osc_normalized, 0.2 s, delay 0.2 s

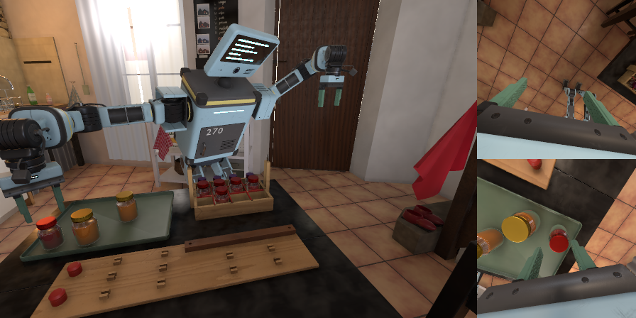R 407 -704 857, -1 1 -100, 27 -96 -1, 56. L 465 367 1080, 0 0 -100, 0 -100 0, 110. Base. Camera 1091 -543 1172, -79 51 -33, 55 84 -1

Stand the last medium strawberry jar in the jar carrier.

[0.000, 0.000, 0.000, 0.000, 0.000, 0.000, -0.01, 0.000, 0.000, 0.000, 0.000, 0.000, 0.000, -1.00, 0.000, 0.000, 0.000]
